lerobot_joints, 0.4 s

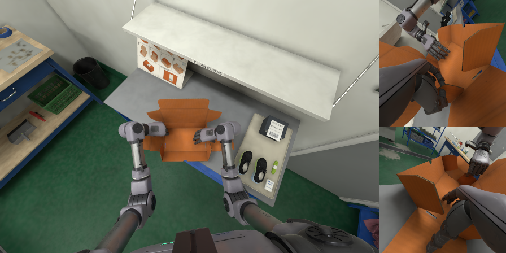R joints 2 -6 105 33 -99 -75, 401 -129 15, 1 3 -100, 13 99 4, 96, tips 15 -13 123, 26 106 124, 5 107 125, -16 106 121, -39 101 104. L joints 11 -4 101 42 -96 -94, 483 113 60, 33 -16 -93, 17 98 -11, 0, tips 15 -37 107, 21 -50 109, 5 -45 63, -12 -43 56, -28 -40 51. Torso joints 551. Base. Head -8 69. Camera 216 -8 788, 36 -5 -93, -14 -99 0
{"right_j1.pos": 2.5, "right_j2.pos": -6.0, "right_j3.pos": 104.6, "right_j4.pos": 33.2, "right_j5.pos": -99.2, "right_j6.pos": -75.2, "right_grip.pos": 100, "right_thumb_x.pos": 14.8, "right_thumb_y.pos": -12.7, "right_thumb_z.pos": 122.8, "right_index_x.pos": 25.9, "right_index_y.pos": 105.6, "right_index_z.pos": 124.4, "right_middle_x.pos": 5.0, "right_middle_y.pos": 106.8, "right_middle_z.pos": 125.3, "right_ring_x.pos": -16.1, "right_ring_y.pos": 106.2, "right_ring_z.pos": 121.4, "right_little_x.pos": -39.4, "right_little_y.pos": 100.8, "right_little_z.pos": 103.9, "left_j1.pos": 11.1, "left_j2.pos": -4.0, "left_j3.pos": 100.5, "left_j4.pos": 42.1, "left_j5.pos": -96.2, "left_j6.pos": -94.4, "left_grip.pos": 0, "left_thumb_x.pos": 14.7, "left_thumb_y.pos": -36.7, "left_thumb_z.pos": 107.5, "left_index_x.pos": 21.1, "left_index_y.pos": -49.8, "left_index_z.pos": 109.0, "left_middle_x.pos": 5.0, "left_middle_y.pos": -45.3, "left_middle_z.pos": 62.6, "left_ring_x.pos": -11.8, "left_ring_y.pos": -42.8, "left_ring_z.pos": 56.0, "left_little_x.pos": -27.8, "left_little_y.pos": -40.3, "left_little_z.pos": 51.2, "t1.pos": 550.7, "forward.pos": 0.0, "left.pos": 0.0, "turn_left.pos": 0.0, "pan.pos": -8.0, "tilt.pos": 68.7}

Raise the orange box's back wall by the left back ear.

{"right_j1.pos": 2.5, "right_j2.pos": -7.0, "right_j3.pos": 102.6, "right_j4.pos": 29.9, "right_j5.pos": -98.4, "right_j6.pos": -76.0, "right_grip.pos": 100, "right_thumb_x.pos": 13.4, "right_thumb_y.pos": -9.7, "right_thumb_z.pos": 123.8, "right_index_x.pos": 25.6, "right_index_y.pos": 105.6, "right_index_z.pos": 124.6, "right_middle_x.pos": 5.0, "right_middle_y.pos": 105.8, "right_middle_z.pos": 126.4, "right_ring_x.pos": -16.2, "right_ring_y.pos": 106.4, "right_ring_z.pos": 121.4, "right_little_x.pos": -39.7, "right_little_y.pos": 101.7, "right_little_z.pos": 103.5, "left_j1.pos": 10.2, "left_j2.pos": -3.9, "left_j3.pos": 100.3, "left_j4.pos": 42.4, "left_j5.pos": -95.8, "left_j6.pos": -95.2, "left_grip.pos": 0, "left_thumb_x.pos": 18.7, "left_thumb_y.pos": -56.4, "left_thumb_z.pos": 96.5, "left_index_x.pos": 20.1, "left_index_y.pos": -32.2, "left_index_z.pos": 93.4, "left_middle_x.pos": 5.0, "left_middle_y.pos": -45.3, "left_middle_z.pos": 62.5, "left_ring_x.pos": -11.7, "left_ring_y.pos": -42.9, "left_ring_z.pos": 56.0, "left_little_x.pos": -27.6, "left_little_y.pos": -40.4, "left_little_z.pos": 51.2, "t1.pos": 549.4, "forward.pos": 0.0, "left.pos": 0.0, "turn_left.pos": 0.0, "pan.pos": -7.9, "tilt.pos": 68.7}
